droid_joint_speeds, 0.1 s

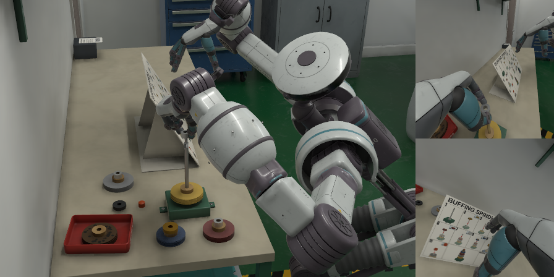R joints 156 43 -57 121 92 -115 75, 590 -119 287, 0 0 -100, 100 0 0, 119, tips 21 -14 152, 30 130 154, 6 130 154. L joints 3 102 80 114 129 -78 22, 575 289 257, -21 -36 -91, -86 50 0, 9, tips 22 -39 152, 23 -79 155, 9 -56 79. Torso joints 127. Camera 388 1635 961, 8 -88 -47, -100 -9 0

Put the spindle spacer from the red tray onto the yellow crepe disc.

[0.00, 0.00, 0.00, 0.00, 0.00, 0.00, 0.00, 0.00, 0.000, 0.000, 0.000, 0.000, 0.000, 0.000, 0.000, 0.000, 0.000, -0.03, -0.07, -0.05, 0.09, -0.04, 0.06, -0.02, 1.00, 0.000, 0.000, 0.000, 0.000, 0.000, 0.000, 0.000, 0.000, 0.000, 0.000]
